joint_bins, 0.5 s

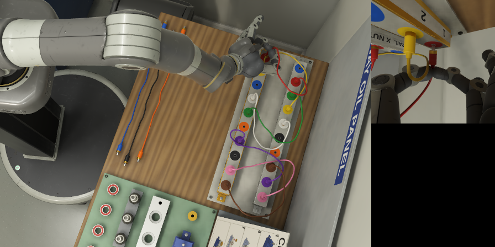R joints 5 59 13 103 126 40 84, 749 200 70, 64 53 -56, -64 77 0, 0, tips 0 -12 157, 30 95 176, 0 7 161, -30 95 176. Torso joints 871. Base. Camera 543 -364 1408, -2 23 -97, 99 10 0

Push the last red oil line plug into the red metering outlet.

129 129 127 130 127 132 125 0 128 128 128 128 134 125 128 129 128 128 134 125 128 128 128 128
